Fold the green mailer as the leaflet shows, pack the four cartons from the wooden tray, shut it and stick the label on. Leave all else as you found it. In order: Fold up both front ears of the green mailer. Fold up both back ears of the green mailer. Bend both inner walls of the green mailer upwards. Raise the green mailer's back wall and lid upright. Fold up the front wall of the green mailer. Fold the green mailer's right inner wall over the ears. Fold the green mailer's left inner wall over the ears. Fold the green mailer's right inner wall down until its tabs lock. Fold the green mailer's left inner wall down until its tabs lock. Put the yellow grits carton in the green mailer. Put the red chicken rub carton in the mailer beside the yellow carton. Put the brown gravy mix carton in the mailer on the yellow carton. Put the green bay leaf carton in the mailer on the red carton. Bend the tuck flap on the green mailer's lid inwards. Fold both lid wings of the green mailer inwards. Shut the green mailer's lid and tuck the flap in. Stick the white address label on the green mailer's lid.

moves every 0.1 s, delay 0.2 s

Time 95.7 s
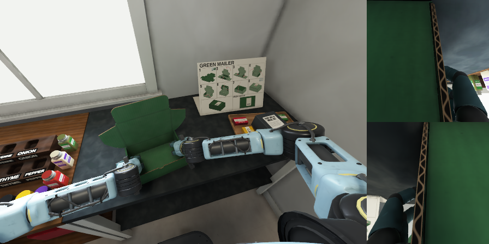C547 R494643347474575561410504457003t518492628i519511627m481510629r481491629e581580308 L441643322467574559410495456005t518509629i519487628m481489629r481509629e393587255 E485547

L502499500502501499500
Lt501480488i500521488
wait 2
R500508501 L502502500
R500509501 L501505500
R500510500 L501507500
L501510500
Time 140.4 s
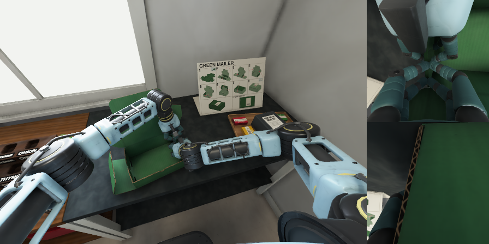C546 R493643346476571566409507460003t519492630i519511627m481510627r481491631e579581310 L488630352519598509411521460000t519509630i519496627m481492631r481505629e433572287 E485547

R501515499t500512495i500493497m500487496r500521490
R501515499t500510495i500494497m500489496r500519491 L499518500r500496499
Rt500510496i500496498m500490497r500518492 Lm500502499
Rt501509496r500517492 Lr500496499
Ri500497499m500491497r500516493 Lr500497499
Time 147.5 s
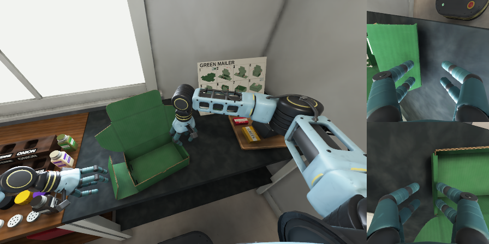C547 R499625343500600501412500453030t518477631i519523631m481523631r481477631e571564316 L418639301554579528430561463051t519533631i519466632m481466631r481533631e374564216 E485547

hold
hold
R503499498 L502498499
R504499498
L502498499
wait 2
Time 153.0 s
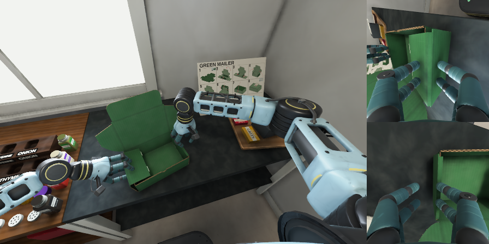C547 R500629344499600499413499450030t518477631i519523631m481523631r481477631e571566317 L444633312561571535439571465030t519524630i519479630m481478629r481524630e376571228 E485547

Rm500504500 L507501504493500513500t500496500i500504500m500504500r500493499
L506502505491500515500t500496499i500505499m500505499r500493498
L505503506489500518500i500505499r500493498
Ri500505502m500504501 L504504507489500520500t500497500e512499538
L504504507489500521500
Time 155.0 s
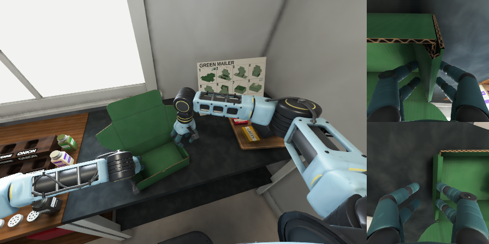C547 R500629344499600499413499450030t518477631i519523631m481523631r481477631e571566316 L444640316476588541413500450031t519523631i519476631m481478631r481522631e390575260 E485547

L499505499514500510500
Ri500508503 L499506500507500508500
Li500502499
hold
Li500503499
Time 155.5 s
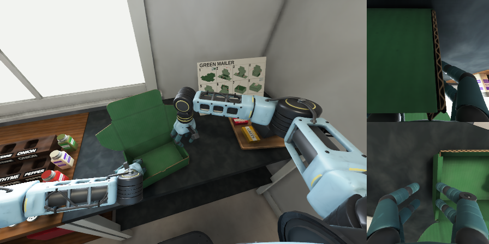C547 R500629344499600499413499450030t518477631i519523631m481523631r481477631e571566316 L444641316465573558413498450032t519523631i519475632m481477631r481523631e393578262 E485547

hold
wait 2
Ri500508502
L499501499
hold
Li500503500
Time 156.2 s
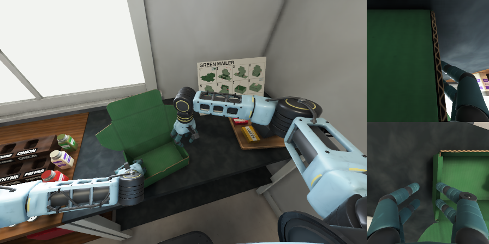C547 R500629344499600499413499450030t518477631i519523631m481523631r481477631e571566316 L444642316464573558413497450030t519523631i519476631m481477631r481523631e394579263 E485547

hold
Ri500508503
hold
hold
Lt500496500i500501500m500505500r500494500
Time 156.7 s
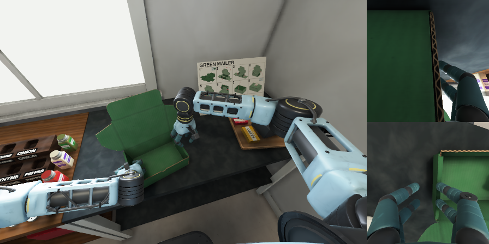C547 R500629344499600499413499450030t518477631i519523631m481524631r481477631e571566316 L443642315464573558413497450029t519523631i519477631m481477631r481523631e394579262 E485547

Rm500499500
Lt500495500i500501500m500505500r500494500
Lt500496500i500501500m500505500r500494500
Lt500496500m500505500r500494500
Lt500496500m500501500r500494500
Lt500496501r500494500
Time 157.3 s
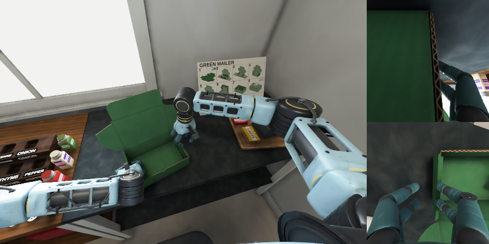C547 R500629344499600499413499450030t518477631i519523631m481524631r481477631e571566316 L444642315464573558413497450024t519518631i519477631m481483631r481516631e394579262 E485547

Rm500498500 Lt500496501r500494500
Lt500495500r500499500
Lt500494499r500500499
Ri500509503 Lt500494500
Lt500495498i500509498m500510497r500489496
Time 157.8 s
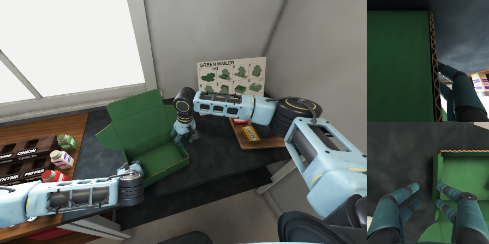C547 R500629344499600499413499450030t518477631i519523631m481523631r481477631e571566316 L443642315464573558413497450018t519511632i519477631m481482632r481511632e394579263 E485547

Lt500486492i500525490m500524489r500475487
Lt500478485i500536481m500535479r500465477
Lt500477485i500530482m500534478r500465475
Ri500510503 Lt500479487
hold
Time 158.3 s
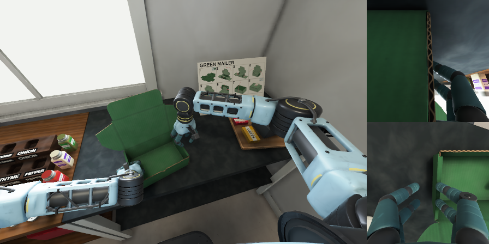C547 R500629344499600499413499450029t518477631i519522631m481523631r481477631e571566316 L443642315464573558414497450003t519506629i519487629m481488630r481506630e394579262 E485547

Lr500467476
hold
Ri500511503
Rm500499500
R502510499
R502511499
R502513499
Ri500512503
R502508500
R502501500
R502494499m500500499
R501488499m500499499e501492501
R501487499i500503501e501492501
Ri500494498e500493501 L501499499500500500500
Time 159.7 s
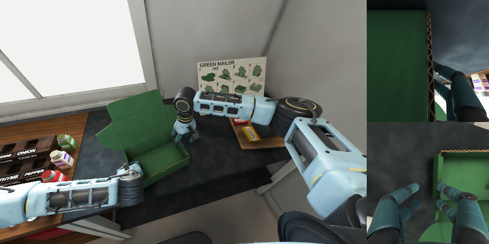C547 R500629344500600499413499450034t518477631i519526632m481523631r481477631e571566316 L443642315464573558413497450003t519506629i519487629m481488630r481506630e394578262 E485547

Ri500491497m500501500
Ri500493498
hold
hold
hold
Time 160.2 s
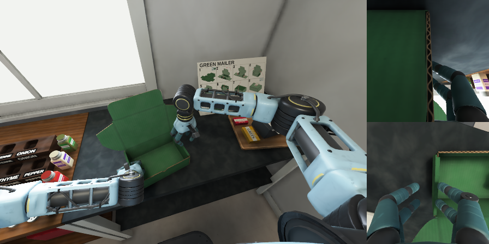C547 R500626344500600500413500450032t518477631i519525631m481523631r481477631e572564316 L444642315464573558413497450003t519506629i519487629m481488630r481506630e394578262 E485547

hold
R499500498
hold
hold
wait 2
R491490495498500503500t500504500i500495500m500496500r500504500 L500506499500500501500
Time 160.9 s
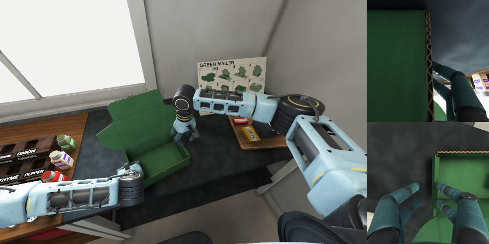C547 R500626343500600500413500450031t518477631i519523631m481523631r481477631e571564316 L444642315464573558413497450003t519506629i519487629m481488630r481506630e394579262 E485547

R480481491497500506500 L500510499499500502500t500480488i500529482r500467475
R464481484496500507500i500495500r500504500 L500511499
R451487478496500507500t500504500i500495500m500496500r500504500
R443495474497500505500i500495500r500504500 Lt500479487r500466475
R439498473497500505500t500504500i500495500m500496500r500504500e455502504
R439499473498500505500t500504500i500495500m500496500r500504500
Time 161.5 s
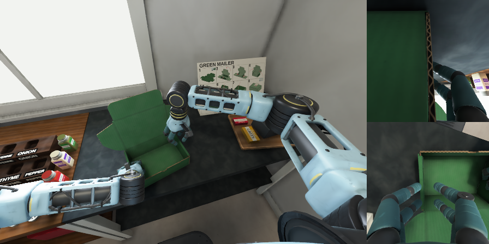C547 R490621340494600497413493450020t518481631i519518631m481519631r481481631e566564318 L443643316463573558413496450002t518506629i519487629m481488630r481506630e394579263 E485547

R440500476498500505500t500504501i500495500r500504501
R443501482498500506500t500504501i500495500m500496501r500504501
R446503488499500507500t500504500i500495500m500496501r500505500
R448504492499500508500t500506500i500495500m500496501r500506500 L500511499
R451505494499500508500t500506500i500495500m500495500r500506500
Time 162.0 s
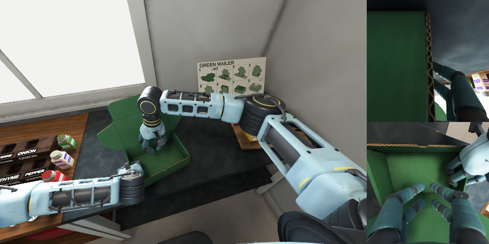C547 R466620330488599493414486451007t518487631i519511631m481514631r481487631e548565318 L444643316464573558413496450002t518506629i519487629m481488630r481506630e394579263 E485547

R459508493500500505500t500505500m500494500r500506500
R468511492500500502500t500504500m500494500
R474514491501500499500t500505498i500493497m500494497r500506497
R478514491501500498500t500505498m500495497r500506497
R485510493i500493497m500496498r500505498
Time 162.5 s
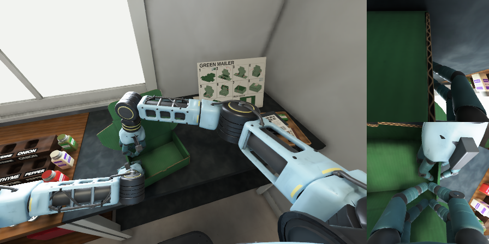C547 R448623326481598492415479451000t518493632i519507632m481508632r481494632e533567314 L444643316464573558413496450002t518506629i519487629m481488630r481506630e395579263 E485547

Rt500505498i500492497m500494498r500506498
R498502499500500500500
hold
Rt500504498i500494497m500495498r500505498
hold
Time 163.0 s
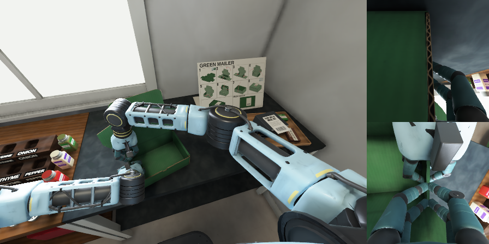C547 R442627324483598493415481451000t518494632i519506632m481507631r481495631e526568311 L444643316464573558413496450002t518506629i519487629m481488630r481506630e395579263 E485547

Rt500503498
Rt500504498r500505497
R501500502
Rt500504498
Rt500503498
Rr500505498
hold
Ri500495498
hold
R500502502t500503499r500505498
R500505504m500496498
R501507505i500496498
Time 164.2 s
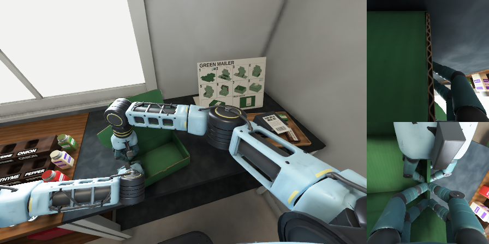C547 R442627324483598493415481451000t518494631i519506631m481507631r481494631e526568311 L444643316464573558413496450002t518506629i519487629m481488630r481506630e395579263 E485547

R501508504
R501508502r500504498
R500508501m500496498
R501509501t500502499i500495498
R501512501
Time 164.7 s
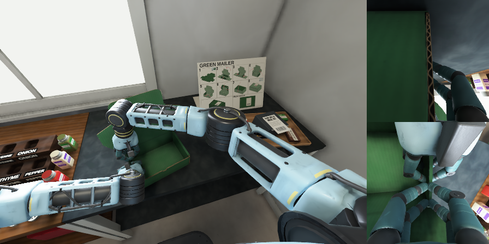C547 R442629325483598492415481451000t518494631i519506631m481507631r481494631e525569311 L444643316464573558413496450002t518506629i519487629m481488630r481506630e394579263 E485547

R501514501i500496499
R501516501i500496499
R502517502
R502516502
Rt500502499m500497498
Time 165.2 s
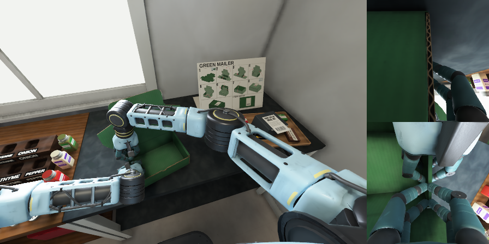C546 R441629326482598491415480451000t518493631i519506629m481507631r481494631e525570311 L443643317463573558413496450002t518506629i519487629m481488630r481506630e394579264 E485547

hold
hold
Ri500497501 L500512501t500484491i500523488m500527484r500472482
L500513502499500502500t500487493i500518491m500523488r500476486
Rr500503498 L500515503t501489494i500515493m500520490r500479488
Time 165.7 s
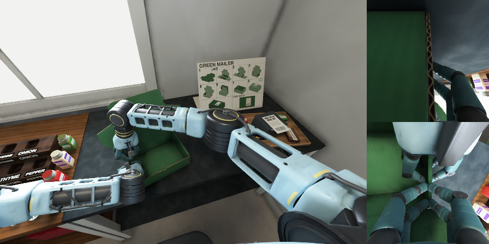C546 R441630326482598491415480451000t518493630i519506628m481507630r481494631e525570311 L443643317463573558413496450002t518506629i519487629m481488630r481506630e394579264 E485547

L500515504498500502500t501491496i500513495m500517492r500482491
Rt500501499i500498501 L500515504t501492496i500511495m500515493r500483491
Lt501492497i500509496m500514494r500484492
Lt501493497i500508497m500513495r500485493
Lm500512495r500486493
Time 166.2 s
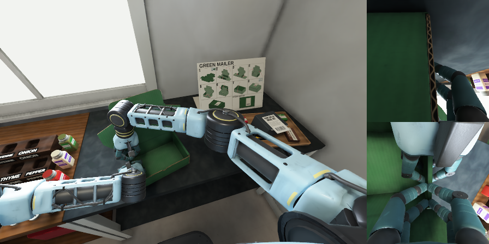C546 R441630326482598491415480451000t518493630i519506627m481507630r481494630e525570311 L443643317463573557414495450004t518507629i519486629m481487630r481507630e395580265 E485547

Rm500497499 Lt500493498i500507498r500486494
Lt500494498m500511496
Li500506498r500487494
hold
Lm500510496
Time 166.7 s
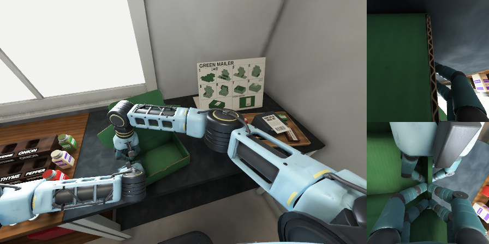C546 R441630326482598492415480451000t518493630i519505627m481507630r481494630e525570311 L444644317463574556413495450005t518507630i519486629m481488630r481508630e395580265 E485547

L499512504501500502500
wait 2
R502508501
R502502501e501496502
R502496501m500497499
R503490501i500497501
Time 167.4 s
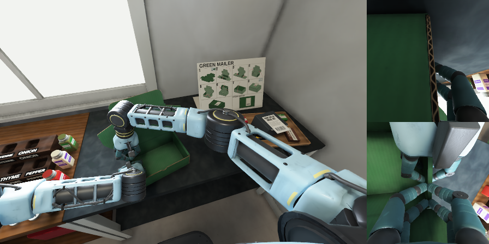C546 R442630326482598492415480451000t518493630i519506627m481507630r481494630e525570311 L444644317463574556413494450005t518507630i519486629m481488630r481508630e395579265 E485547

R508485503501500501500i500498501 L499510503
R516482507500500502500i500498500 L500508502502500501500
R526483510t500498501i500503501m500500501r500499501 L500506502
R535485512500500502500 L501504501502500500500
R545488512500500499500t500499501i500502501m500499501
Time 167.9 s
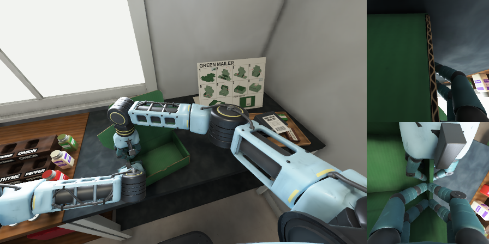C546 R444626326482598493415481451000t518493630i519506630m481508630r481494630e528568313 L444644317463574556413494450005t518507630i519486629m481488629r481508630e395579264 E485547

R555492512500500497500t500501498i500497498m500495497r500504497
R561494512500500494500t500512493i500482489m500481488r500520488e548492510
R564497513501500493500t500520487i500470478m500470477r500531477
R564500516502500492500i500473480r500529478
R563504520503500491500t500511494i500482489m500480487r500520487
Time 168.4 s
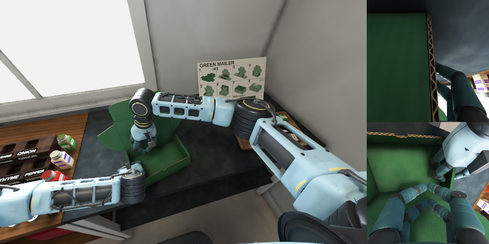C547 R462621330483598493415482451000t518493629i519505629m481506630r481495630e546567317 L444643316464574557413495450005t518507630i519486629m481487630r481508630e395579263 E485547

R562506524503500491500t500504498i500491495m500490494r500511493
R558507524504500491500t500498501i500501500m500499499r500501499
R542506518503500493500t500496501i500504501m500502500r500498500
Rt500497501
Rt500502499i500496498m500495497r500506497
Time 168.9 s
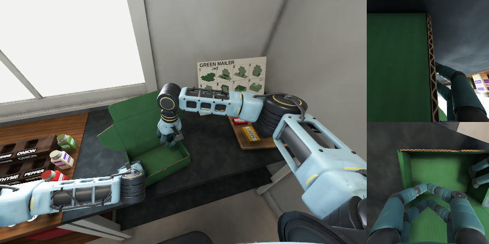C547 R487621338493600497413493450000t518493629i519505628m481506629r481494629e564564318 L444643316464574557413495450005t518507630i519486629m481487630r481508630e395579263 E485547

Rt500513493i500481489m500481488r500520488
R501501500t500522487i500470478m500470477r500530477
Rt500518490i500475483m500474481r500525481
Rt500511495i500484490m500483489r500517489
Rt500504498i500493496m500492495r500508495
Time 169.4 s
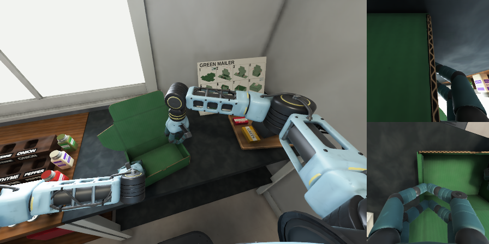C547 R492622341497600499413497450000t518494628i519503627m481506628r481496628e567564317 L444643316464574557413495450005t518507630i519486629m481487630r481508630e395579263 E485547

Rt500498501i500502501m500502500r500498500
Rt500496502i500505502m500504502r500496502
hold
Rt500504498i500495497m500495497r500505497
Rt500515492i500479488m500479487r500520487
Rt500522487i500469478m500469477r500531477
Rt500517491i500476484m500475483r500524483
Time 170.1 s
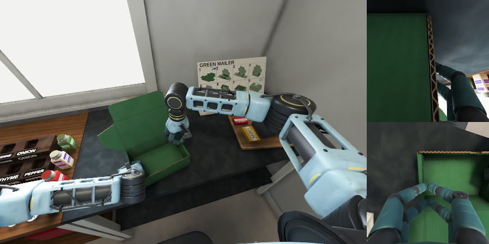C547 R492622341497600499413497450000t518492629i519505627m481507628r481494628e567564317 L444643316464574557413495450005t518507630i519486629m481487630r481508630e395579263 E485547

Rt500510495i500485491m500484491r500516491
Rt500504499i500494497m500493497r500507497
Rt500497502i500504502m500503502r500497502
Rt500496502i500505502m500504502r500496502
Rt500497501
Rt500504498i500494497m500494497r500506497
Rt500515492i500479488m500479487r500521487
Rt500523486i500469478m500468477r500531477
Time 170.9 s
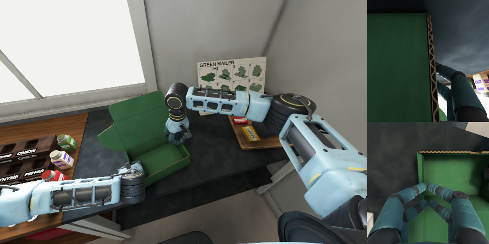C547 R492622341497600499413497450002t518490630i519508629m481509629r481492629e567564317 L444643316464574557413495450005t518507630i519486629m481487630r481508630e395579263 E485547

Rt500517490i500476484m500475483r500525483
Rt500511495i500485491m500483491r500517490
Rt500504499i500494497m500493497r500508497
Rt500499500i500501500m500499500r500501500
R502499500t500496501i500505501m500503501r500497501 L501503501
R504499500t500488502i500515503m500513503r500486503 L501501501
R510498499499502501500t500482502i500521503m500520503r500479503 L504500504501502501500
R517497499499503501500i500519502m500518502r500481502 L506500506501503501500
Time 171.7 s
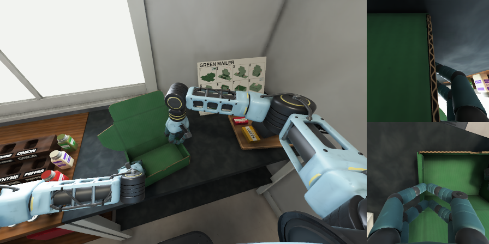C547 R493622341497600499413497450000t518491629i519505627m481507628r481494628e567564317 L444643316464574557413495450005t518507630i519486629m481487630r481508630e395579263 E485547

R527495497499505502500t500492501i500511502m500511501r500489501 L510500509501505501500m500511496r500488495
R534493496499507503500t500499500i500504501m500504500r500496500 L513500510501507501500
R540492494499508503500i500500501m500500501r500501500e540495487 L515500512501508500500
R543492494498508503500t500502500m500499500e542494484 L515500513501508500500
R544493492498508503500i500498500m500498500e541492482 L516500514501509500500
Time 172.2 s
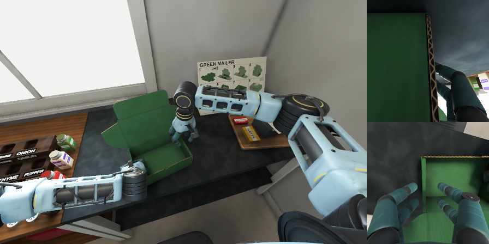C547 R500621340495600498411495455037t518473631i519526631m481527631r481474631e575563315 L447643318466574558411495455005t518507630i519486629m481487630r481508631e396579264 E485547

R543493491498509503500 L517500515501509500500
R542493490498509503500t500501500m500498500r500501500 L516500515501509501500
R541493490498509503500 L516500514501508500500
R537494490499508502500i500499500r500501500 L514500512501508500500
R532495491499506502500r500501500 L513500511501507500500
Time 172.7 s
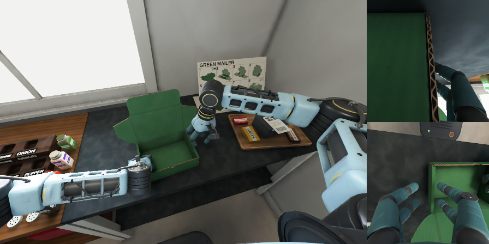C547 R517618337490599497407489466033t518475631i519525631m481525631r481475631e592561307 L453643324473574562406495466005t518507630i519486629m481487630r481508631e399578267 E485547

R522496492499504501500t500501500i500499500m500499500r500501500 L509500508
Ri500499500r500501500
hold
hold
hold
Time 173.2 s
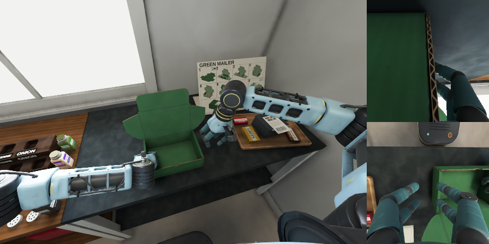C547 R528616334487599497405486474031t518476631i519524631m481524631r481476631e603559299 L458643329479574564404495474005t518507630i519485629m481487630r481508631e401578269 E485547

L500500499
hold
R499499498
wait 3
L501502499t500495498r500489495e502499502
L502503500t500498499i500503499m500505498r500495498e503499503
L502504500t500501500i500499500m500499500r500501500
